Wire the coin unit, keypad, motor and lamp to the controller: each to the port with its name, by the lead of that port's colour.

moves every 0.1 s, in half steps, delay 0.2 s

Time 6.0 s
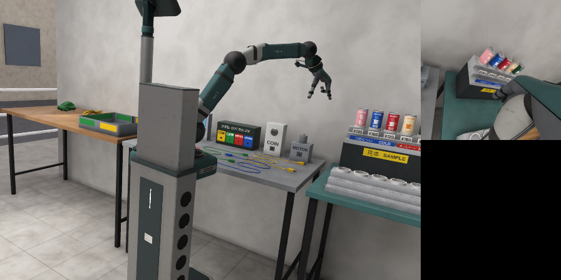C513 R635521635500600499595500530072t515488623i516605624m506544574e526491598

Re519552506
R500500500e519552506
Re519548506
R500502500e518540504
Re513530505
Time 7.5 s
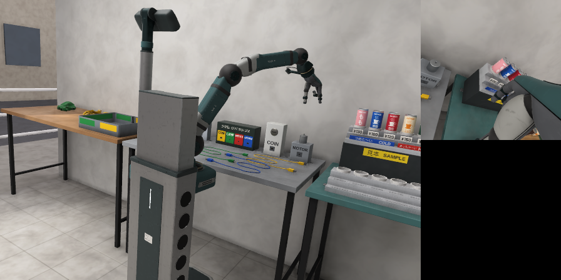C513 R628529646510599493586495550055t515498624i515594625m506544574e523505600

R386592547484454477500t500514500i500487500
R387592534487458478500t500512500i500488500
R402578521490466483500t500510500i500495500
R428558512492476489500t500507500i500495500
R461532508497488495500t500502500i500496500
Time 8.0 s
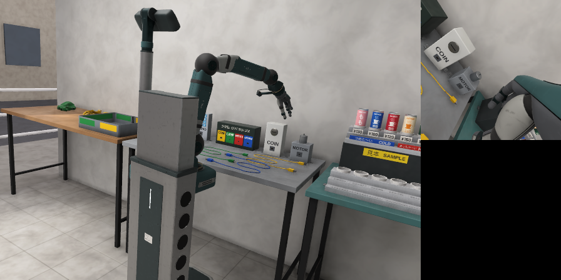C513 R601551658537592488556488582028t515516624i515575625m506544574e496496592

R483512504t500502500
Rt501510498i501490498m500500499
Rt500502500i500499500m500500501
Rt501511498i501489498m500500499
Rt499496501i499504501m500500501 B500500497
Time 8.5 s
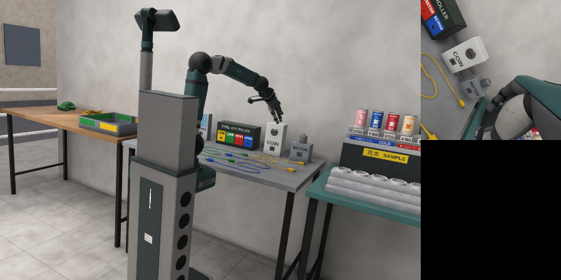C513 R594557659541591489550488586016t516525624i516568624m506544574e490495588

B500500492
B499500486
B499500480
R502500499t500499500 B499500474
B499500468
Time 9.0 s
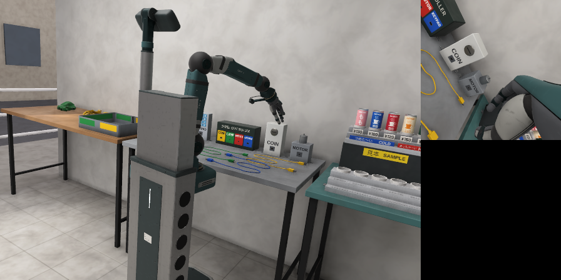C513 R596557656541591488552488585019t515523625i515570625m506544574e490495588

B498500463
B498500458
B498500453
B497500447
R501500499 B497500443
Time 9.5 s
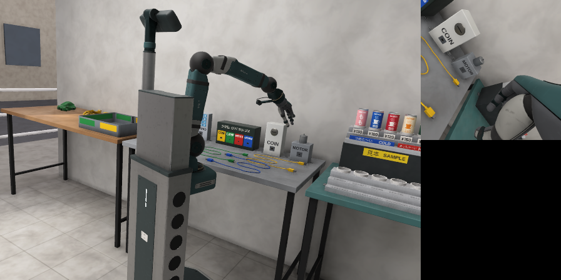C513 R605557639539591483562488577020t515522624i515571625m506544574e491495586

B497500438
B497500434
B497500430
B496500427
B496500423
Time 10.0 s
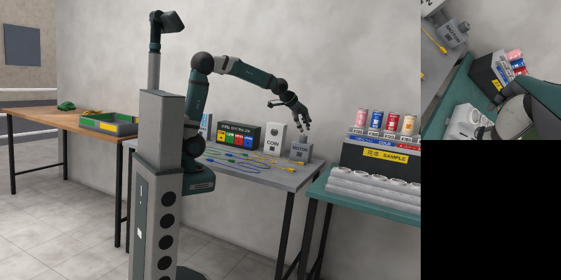C513 R616557609534591475578488562020t515522624i515571625m506544574e492495582

R499500497 B496500420
B496500417
B496500415
R500500500500500500500 B496500413
R500500500 B496500411
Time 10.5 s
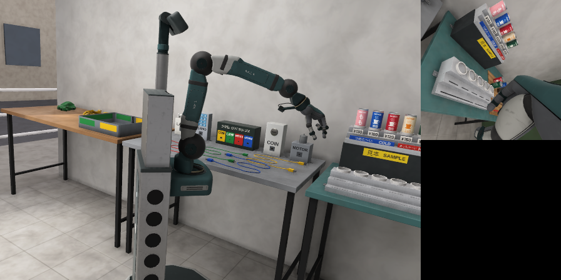C513 R618557567526591466592488538020t515522624i515571625m506544574e492495576

B496500409
B495500409
B495500409
B495500408
B496500408
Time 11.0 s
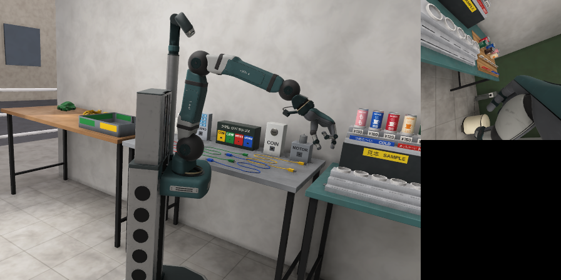C513 R607557522514591460599488507020t515522624i515571625m506544574e491495570

R500500498 B496500409
B496500411
B495500412
B495500414
B496500415
